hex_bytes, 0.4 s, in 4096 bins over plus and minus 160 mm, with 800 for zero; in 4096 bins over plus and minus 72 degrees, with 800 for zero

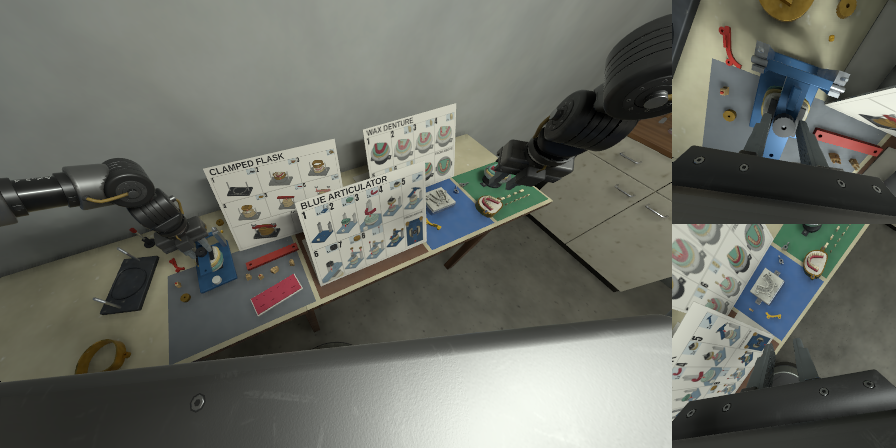R 395 383 381, 11 94 33, 95 0 -32, 26. L -414 610 317, 0 100 0, 85 0 52, 36. Base. Camera 725, 0 83 56, 100 0 0

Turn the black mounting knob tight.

800800800800800800C2C8038097F58087F6395AC5800800800
